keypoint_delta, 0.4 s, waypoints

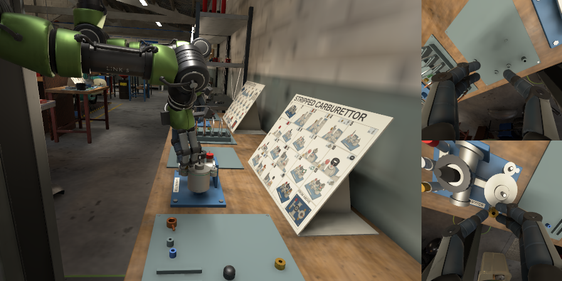R -55 231 585, 11 99 2, 50 -4 -86, 12, tips 0 -14 145, 12 15 146, -12 14 147. L -50 186 878, 14 97 19, -56 24 -79, 40, tips 0 29 146, 12 -28 146, -12 -28 146. Base. Camera 331, 2 28 96, 100 -6 0

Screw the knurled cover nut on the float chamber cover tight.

R501502501507499489491500507t500507498i500496499m500494498 L500500500497501497503499504t500500500i500500500m500500500 B500500500
